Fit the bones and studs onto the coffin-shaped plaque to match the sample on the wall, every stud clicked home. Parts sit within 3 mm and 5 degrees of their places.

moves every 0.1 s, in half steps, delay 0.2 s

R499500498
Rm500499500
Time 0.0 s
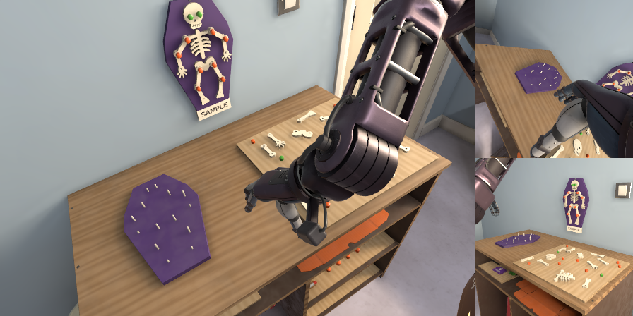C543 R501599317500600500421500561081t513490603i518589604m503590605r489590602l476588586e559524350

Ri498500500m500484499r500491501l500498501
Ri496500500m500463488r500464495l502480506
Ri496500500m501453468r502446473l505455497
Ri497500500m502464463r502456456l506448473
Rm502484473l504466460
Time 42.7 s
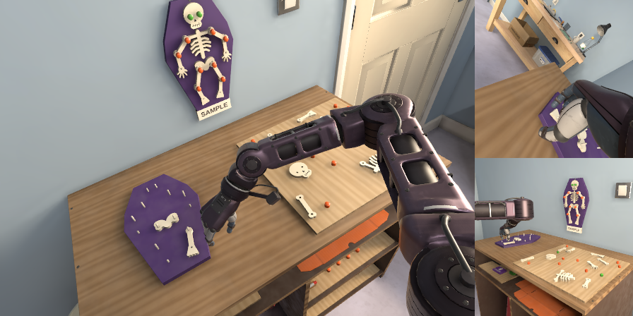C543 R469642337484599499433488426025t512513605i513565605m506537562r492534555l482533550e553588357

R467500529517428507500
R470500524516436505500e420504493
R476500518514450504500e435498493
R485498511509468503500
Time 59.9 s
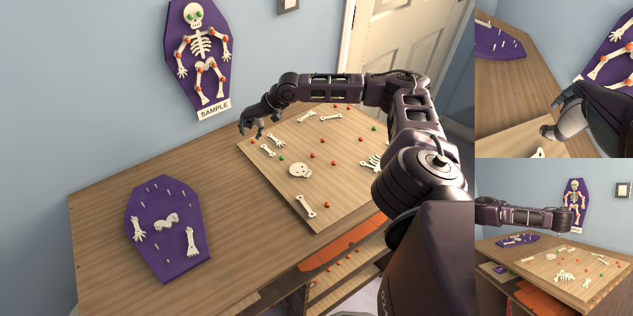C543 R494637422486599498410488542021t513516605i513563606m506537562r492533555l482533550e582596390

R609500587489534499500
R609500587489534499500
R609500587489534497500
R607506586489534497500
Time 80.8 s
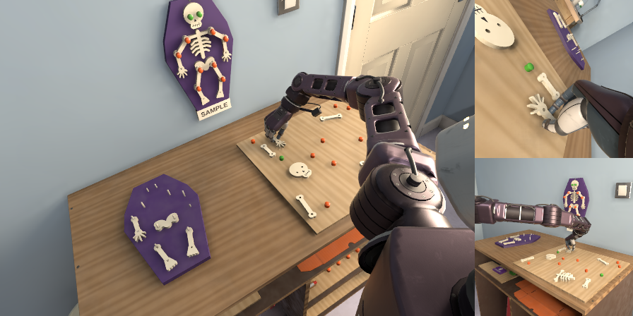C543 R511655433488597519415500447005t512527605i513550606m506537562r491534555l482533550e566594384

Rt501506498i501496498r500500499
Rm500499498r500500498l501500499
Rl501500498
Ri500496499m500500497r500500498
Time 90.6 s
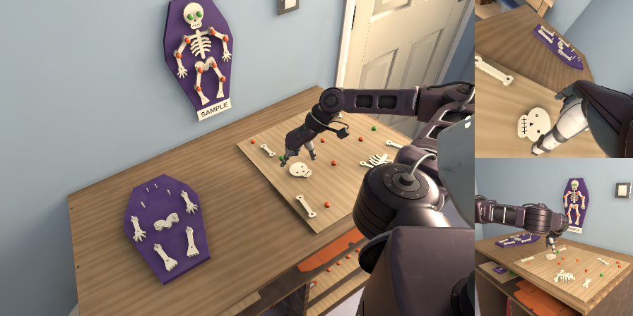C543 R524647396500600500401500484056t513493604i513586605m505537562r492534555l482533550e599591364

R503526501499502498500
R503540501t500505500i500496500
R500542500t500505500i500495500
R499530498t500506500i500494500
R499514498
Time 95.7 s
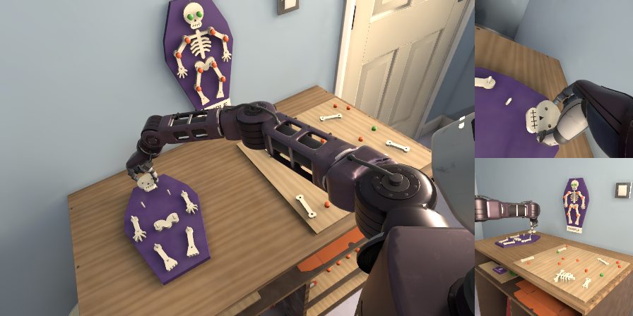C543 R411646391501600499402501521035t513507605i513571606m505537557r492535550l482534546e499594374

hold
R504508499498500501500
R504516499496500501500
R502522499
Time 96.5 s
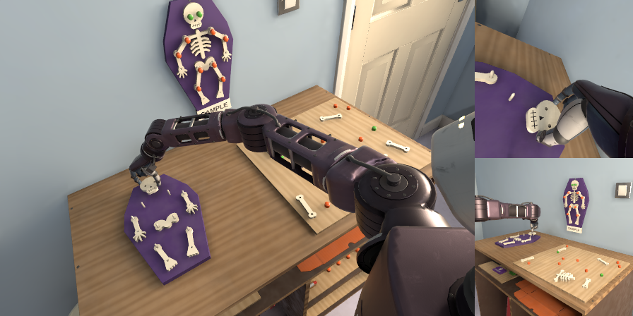C543 R411650391500600497402501520035t513507605i513571606m505537557r492535550l482534546e499597374

hold
hold
R502508499
R501516497
R501516497
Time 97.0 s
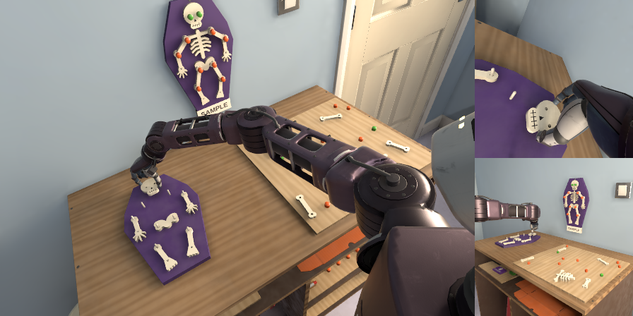C543 R411651391500600497402501520035t513507605i513571606m505537557r492535550l482534546e499597374

R501508497
Rt499505500
hold
hold
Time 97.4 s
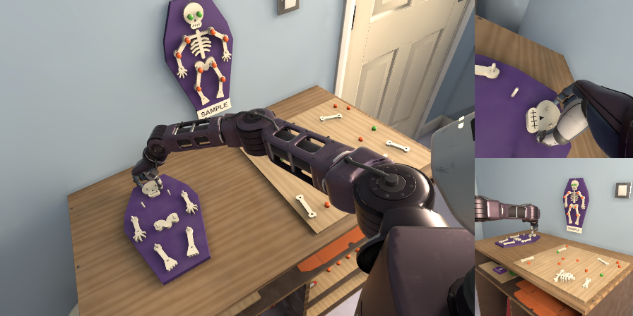C543 R411654391500600497402501520035t513507605i513571606m505537557r492535550l482534546e498598373

Rt500502500i500497500
Rt501500500i500501500
Rt500498500i500502500
Rt500496500i500504500
Rt500489500i500511500m500500501r500500501l500500501
Rt500485499i500515499m500500503r500500502
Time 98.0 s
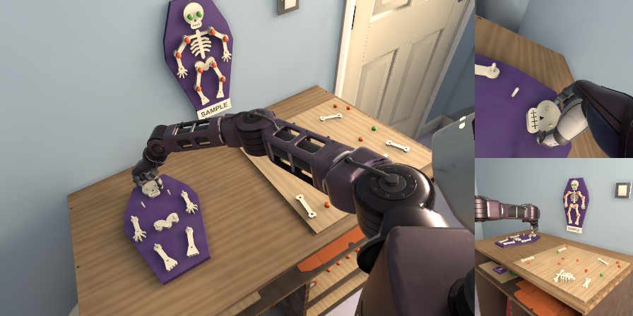C543 R411654391500600497402501520037t512505605i513572606m505537557r492535550l482534546e498598373

Ri501513498m500500504r500500503l500500501
Rm500500504r500500502l500500501
Ri500502499r500500502l500500501
Rm500500502l500500501
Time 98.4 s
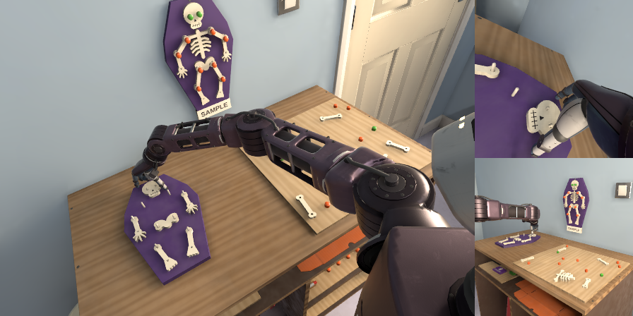C543 R411654391500600497402501520059t512491604i513588604m505537560r492535553l481534547e498599373

R502488499r500499502l501499503
R502472499
R503452497498498501500l500500501
R506432492498494501500l500499501
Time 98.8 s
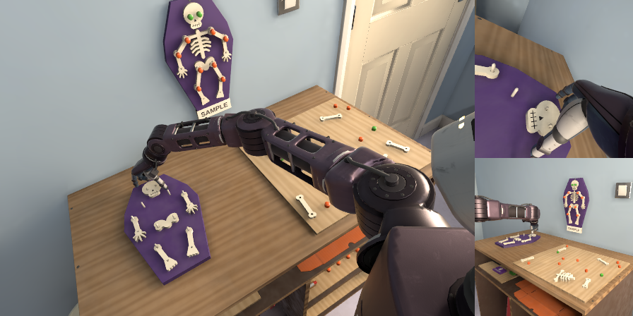C543 R411653391500600497402501520060t512490603i513588604m505537562r492534555l482534549e498598373

R515430474499476503500
R529444453499450504500
R541466437498430507500e541496525
R545484429496422508500e533504519
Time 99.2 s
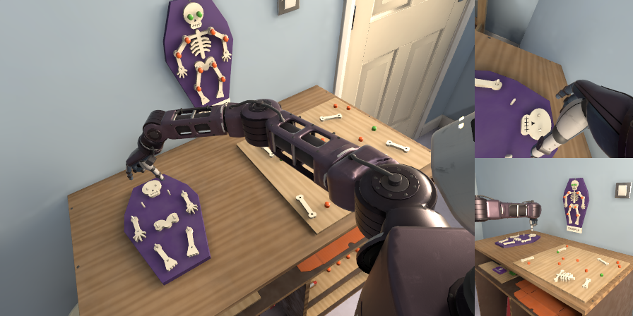C543 R413641388499600496401500510061t512490603i513589604m505537562r492534555l482533550e501594376

R544494427497418509500e527510513
R544498426497418509500e519510507
R544498426497418509500
R546500425499418509500
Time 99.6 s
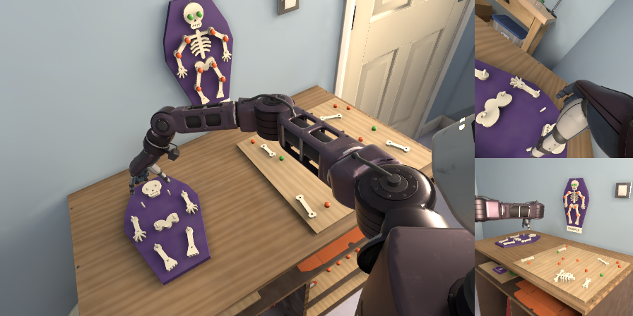C543 R421638375496600494409494459061t512490603i513589604m505537562r492534555l482532550e508594380

R546500425499418511500
R546500427499420511500
R546500425500418513500
R544502426502418512500e480502490
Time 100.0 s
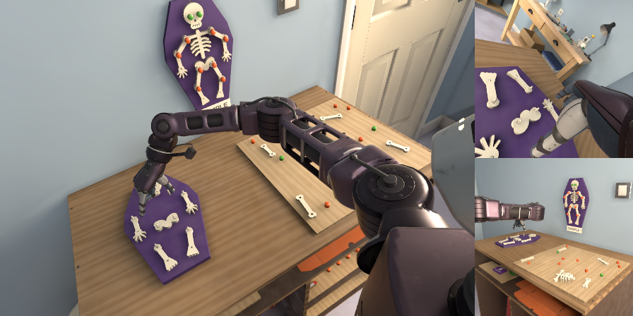C543 R429638361493599491444489418061t512490603i513589604m505537562r492534555l482532550e509596380

R544500426502418512500e478484490
R544500426502420512500e474476489
R546500427502420514500e474470489
R546500425505418515500e471460486
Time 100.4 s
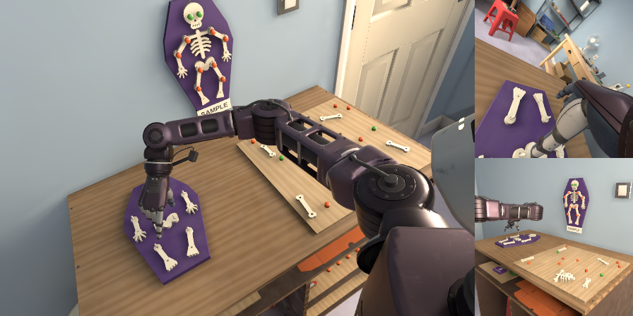C543 R437638347490599488495488401061t512490603i513589604m505537562r492534555l482532550e506596379

R546500427505420515500e468450485
R546502427505420515500
R540508435504428513500
R533514446504442511500e469460476
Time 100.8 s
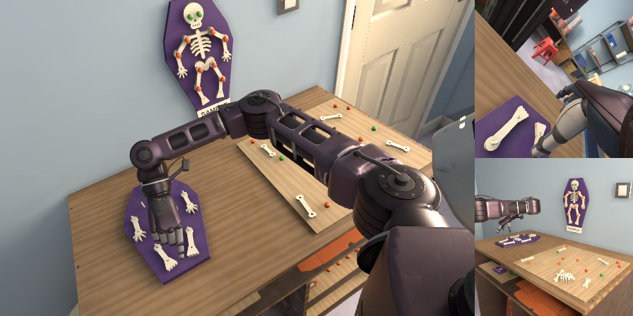C543 R446638333487598485548493412061t512490603i513589604m505537562r492534555l482532550e501589376

R522516464504462507500e477462480
R511512482
R505506494
R502502499500500500500
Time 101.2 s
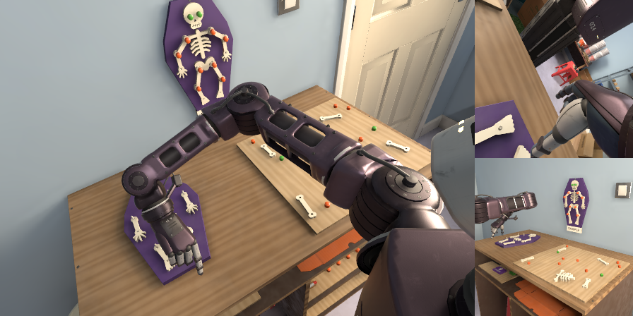C543 R451641324486597483576500435061t512490603i513589604m505537562r492534555l482532550e495582372

hold
hold
hold
hold
hold
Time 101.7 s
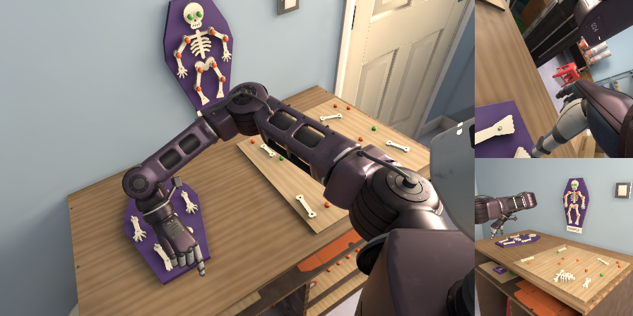C543 R452642324486598483576500435061t512490603i513589604m505537562r492534555l482532550e495581372

R499500498
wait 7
B498499500
B493495500
B487491500
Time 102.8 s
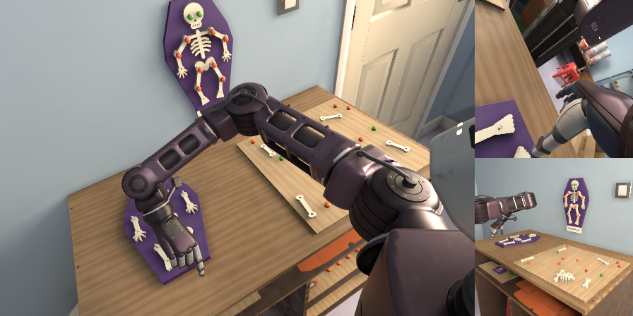C543 R451642324486598483576500435061t512490603i513589604m505537562r492534555l482532550e495582372

B481486500
B475482500
B470478500
B464474500
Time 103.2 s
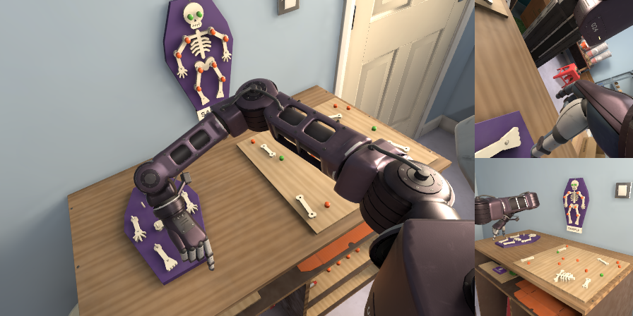C543 R458642327486598483576500435061t512490603i513589604m505537562r492534555l482532550e500581375

B459471500
B455468500
B451466500
B447463500
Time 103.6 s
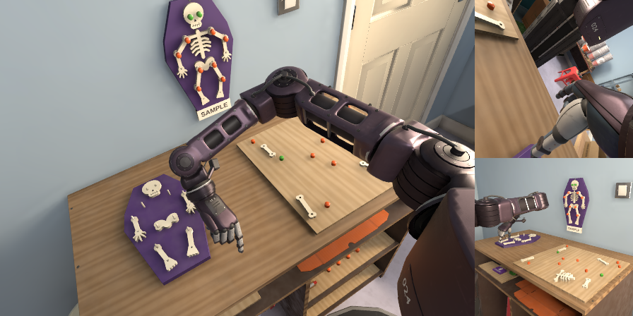C543 R475642337486598483576500435061t512490603i513589604m505537562r492534555l482532550e516581384

B445461500
B443459499
B441457500
B441457500
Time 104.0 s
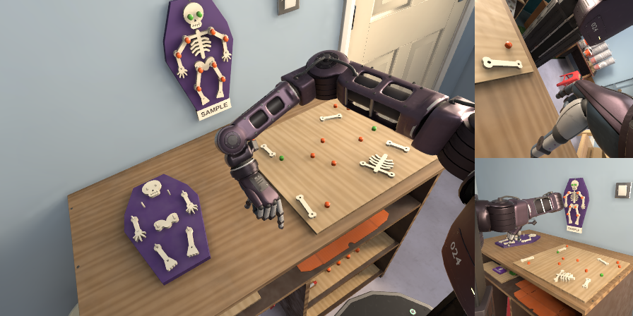C543 R503642352486598483576500435061t512490603i513589604m505537562r492534555l482532550e546582400

B440457500
B440458500
B442459500
B443459500
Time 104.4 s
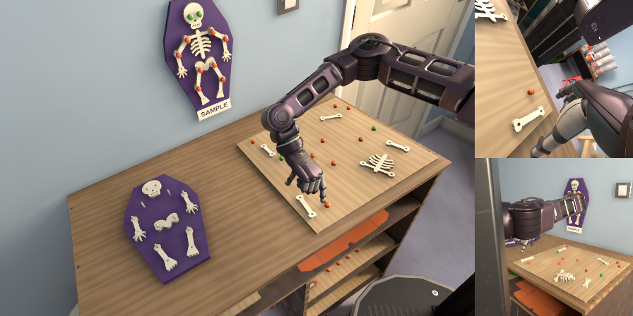C543 R530642368486597483576500435061t512490603i513589604m505537562r492534555l482532550e573582415

B445461500
B449464500
B453466499
B456469499
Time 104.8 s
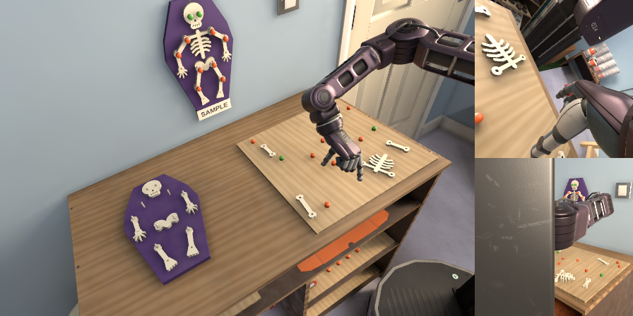C543 R553642380486597483576500435061t512490603i513589604m505537562r492534555l482532550e593582426

B461472500
B466476500
R499500496500500500500 B471479500
B477484500
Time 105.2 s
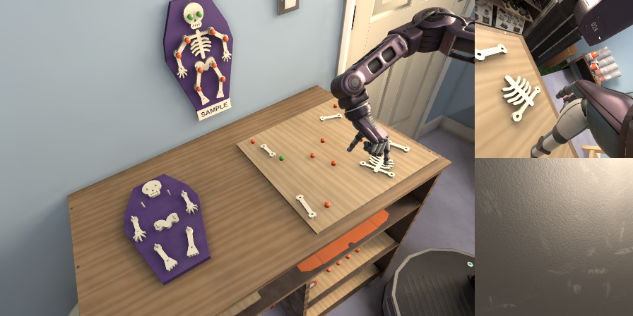C543 R572642391485597483576500435061t512490603i513589604m505537562r492534555l482532550e613582437

B483488500
B489492500
hold
hold
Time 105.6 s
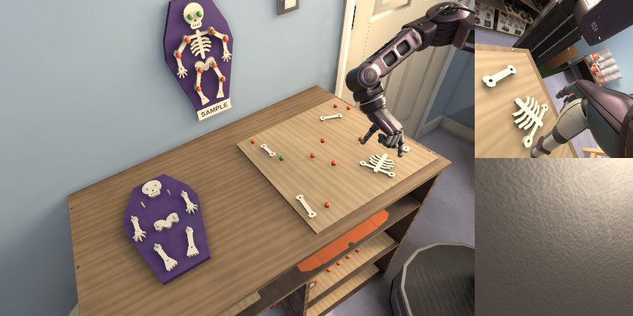C543 R582642396485597483576500435061t512490603i513589604m505537562r492534555l482532550e624582444

hold
hold
hold
hold
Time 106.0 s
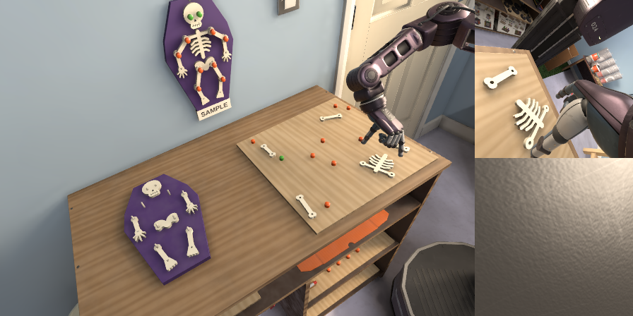C543 R582642396486597483576500435061t512490603i513589604m505537562r492534555l482532550e626582444

hold
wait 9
R503510495t501505501i500495502
R506524494
R510544491t500504501
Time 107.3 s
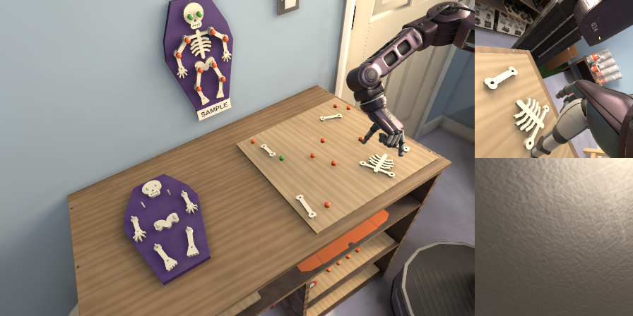C543 R582642396486597483576500435061t512490603i513589604m505537562r492534555l482532550e626582444

R509556489
R508556491
R505544494
R503524497
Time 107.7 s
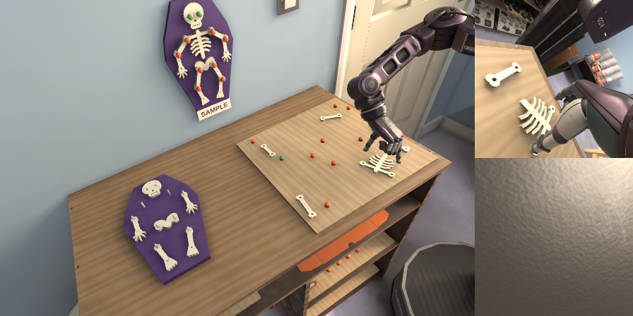C543 R583649395486597483576500435054t513494604i513584606m505537562r492534555l482532550e625585444

R502510499
hold
hold
R501498497
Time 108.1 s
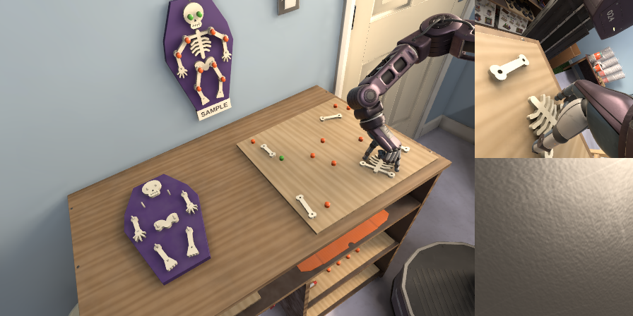C543 R584656395486597483576500435053t512495604i513584606m505537562r492534555l482532550e624589444

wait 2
Rt500505500i500497500
hold
Ri500497500
Rt500504500i500497500
Rt500504500i500497500
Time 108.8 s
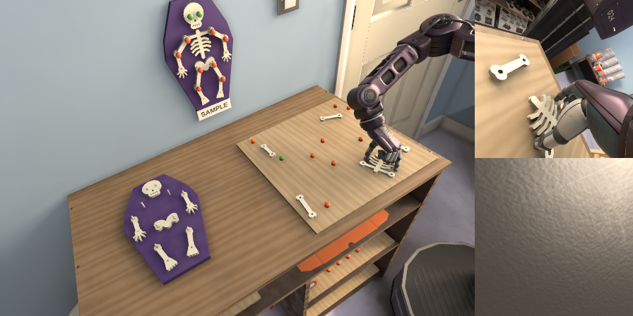C543 R584656395486597483576500435047t512499605i513580606m505537562r492534555l482532550e624589444

Rt500505500i500497500
Rt500504500i500497500
Rt500504500i500497500
Rt500502500i500498500
Rt500507500i500494500m500500498r500500498l501500498
Rm500500497
Rt500508500i500493500r500500497
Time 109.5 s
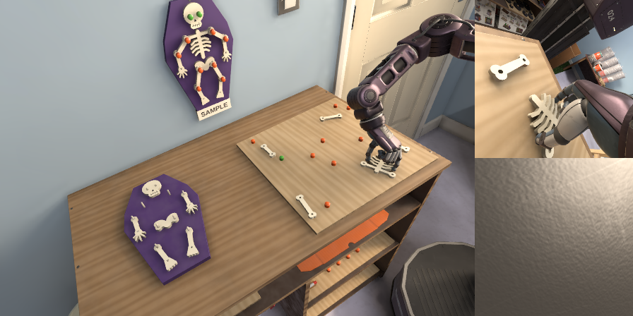C543 R584656395486597483576500435040t512504604i513576606m505537562r492534555l482532550e624589444

Ri500492500m500500497l501500498
Rt501508500r500500498
Rm500500497r500500498l500500498
R501496497
R501486497t500507500i501494501m500500497r500500498l500500498e501488502
R500472500t500506500r500501498l500501499e505480503
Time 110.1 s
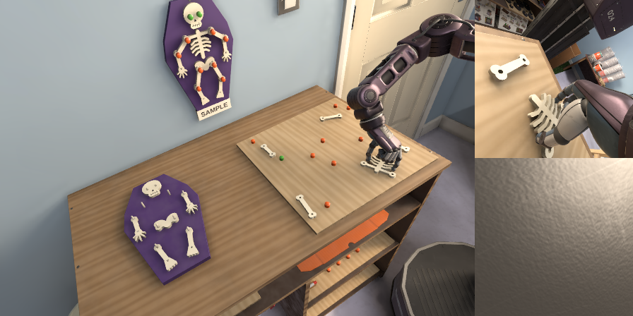C543 R584656395486597483576500435039t513505604i512576605m505537558r492534552l483533547e624589444

R495456506502508499500i501495500m500500499r500501499e508474506
R487446512501518497500t499505500m500500501
R471450528502538493500i500495500
R455462543503556491500
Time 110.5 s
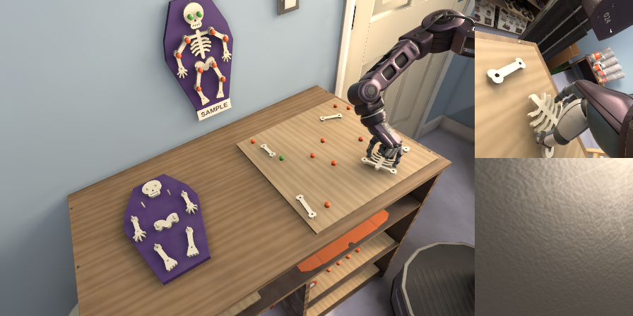C543 R583651395485598483575500434039t513505604i513576606m505537555r492534549l482533545e625585444

R446478555503570491500t501505500m500500501
R443490558504572492500e516494510
R443496558505574494500r499500501e513494508
R445496557505574496500e513494508
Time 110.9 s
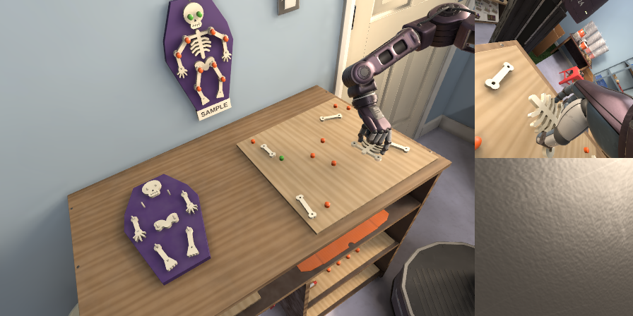C543 R576643403486599490549498413039t512505604i513576605m505537556r492534550l482533545e628583446

R445496557503574497500t500504500e515494508
R445496557504574499500e510492505
R443496558504574501500
R443496558508574504500
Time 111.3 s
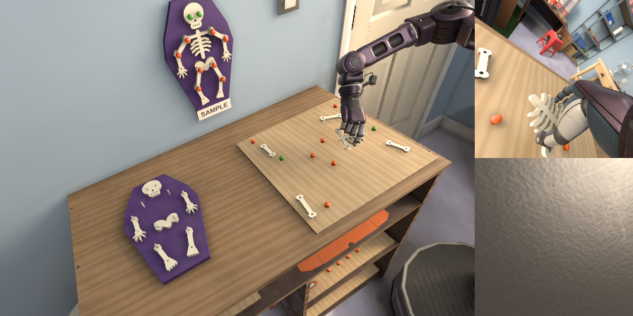C543 R565643415487599499500499400040t513505604i513576605m505537557r491534550l482534546e630582448

R445496557508574506500
R445496557506574506500
R444496555505572509500
R447496552507568508500e489498493
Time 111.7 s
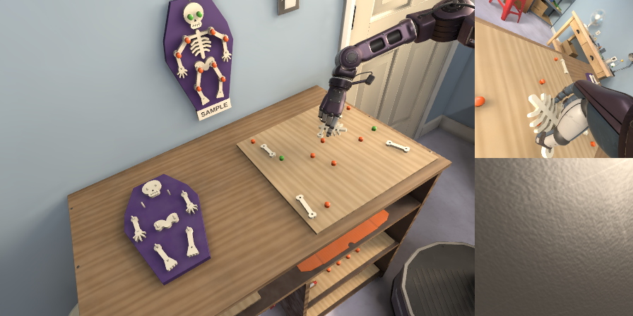C543 R552642429489599510446502416040t513504604i513576605m505537557r491534550l482534546e630580448

R456496541507554508500
R468496531505540509500
R482496516504524507500e495500497
Re501506502
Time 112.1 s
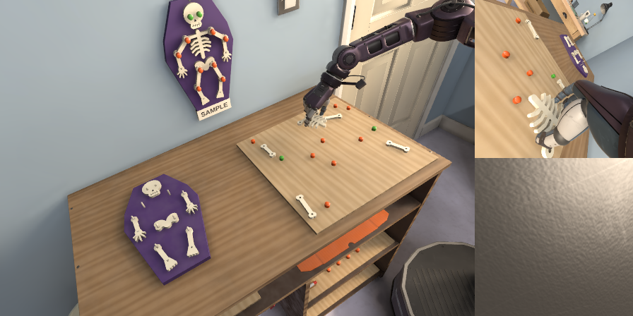C543 R543642438490598516418501442040t513504604i513576605m505537557r491534550l482534546e629580446

hold
R502500499
hold
hold
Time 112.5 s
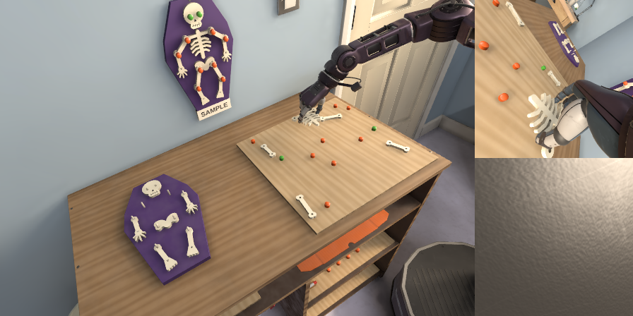C543 R540642441489598519412500452040t513504604i513576605m505537557r491534550l482534546e628580446

hold
hold
hold
R503496495
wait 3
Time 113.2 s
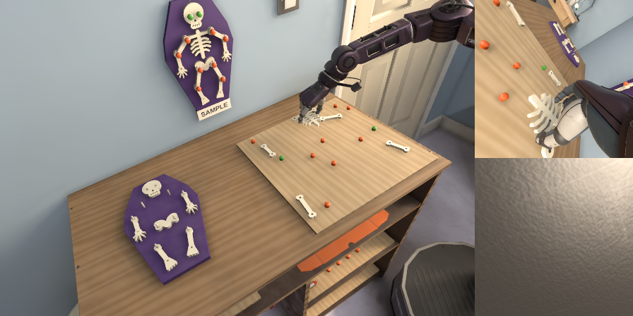C543 R540642441489598519413500451040t513504604i513576605m505537557r491534550l482534546e628580446

hold
B503502500
B509507500
B516512500
B523516501
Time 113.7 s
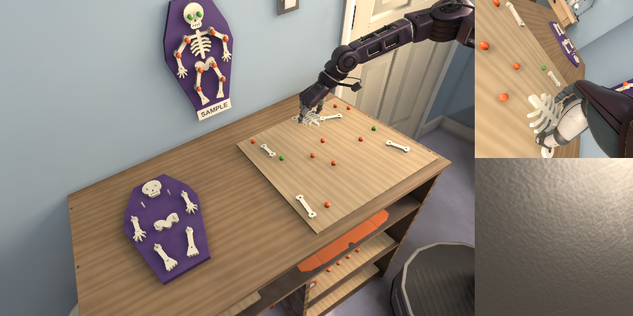C543 R540641441489598519413500451040t513504604i513576605m505537557r491534550l482534546e628580446

B529521501
B534525501
B539528500
B545532501
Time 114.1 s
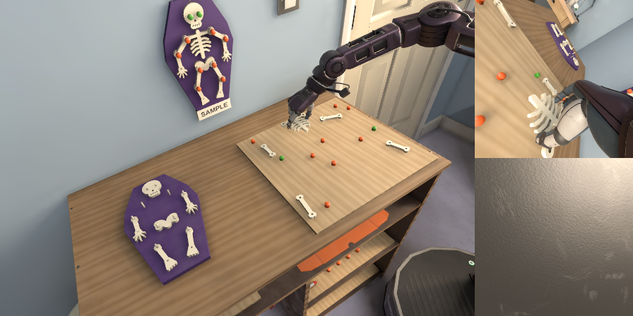C543 R528642434489598519413500451040t513504604i513576605m505537557r491534550l482534546e618580440

B549535501
B552538501
B555540501
B556541501
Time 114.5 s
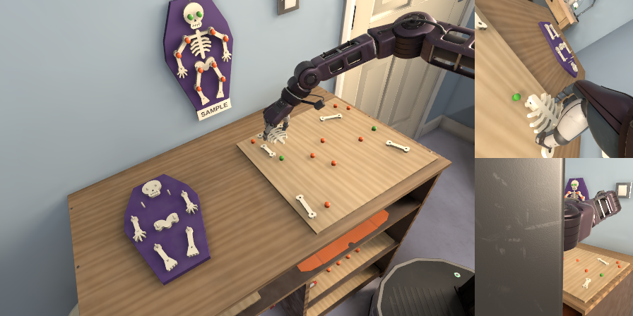C543 R507641422489598519413500451040t513504604i513576605m505537557r491534550l482534546e598580429

B558542501
B560543501
B559542501
B558542501
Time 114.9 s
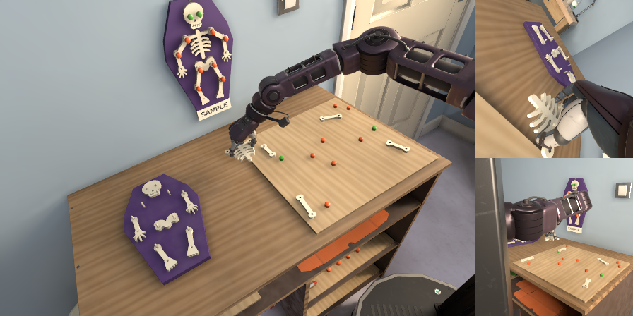C543 R477642404489598519413500451040t513504604i513576605m505537557r491534550l482534546e565580410

B556541501
Rt499505500 B554539501
B550536501
B546533501
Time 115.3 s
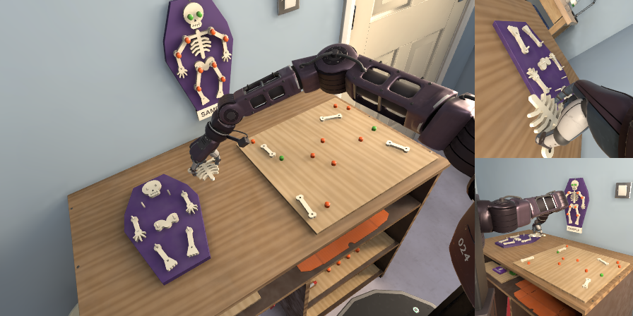C543 R454642391489598519413500450040t513504604i513576605m505537557r491534550l482534546e545580399

B542531501
B537527501
B531523500
B526518500
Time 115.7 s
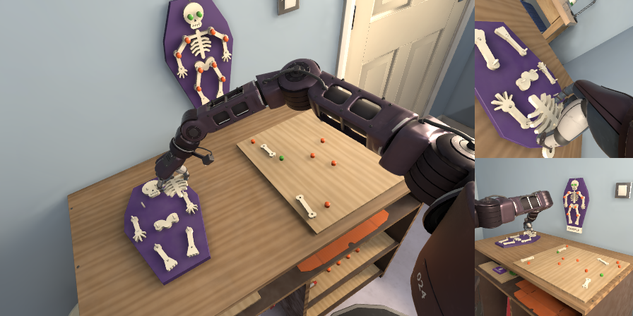C543 R433642379489598519413500450040t512505604i513576605m505537557r491534550l482534546e524580387

B519513500
B512509501
B506505500
hold
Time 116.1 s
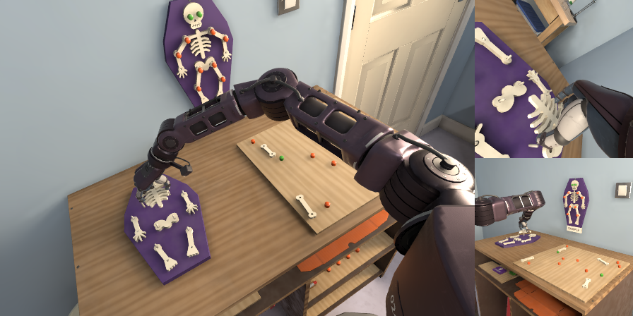C543 R422642372489598519413500450040t512505604i513576605m505537557r491534550l482534546e511580380

hold
hold
hold
R500512500500502500500
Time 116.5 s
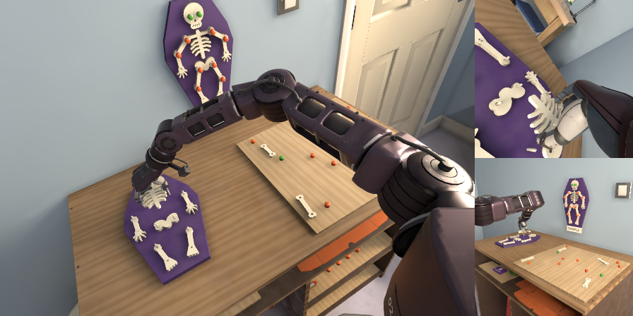C543 R422642372489598519413500450040t512505604i513576605m505537557r491534550l482534546e510580379

R499524503497504499500
R497532505497504499500t501505500
R499530503
R500522500500502500500
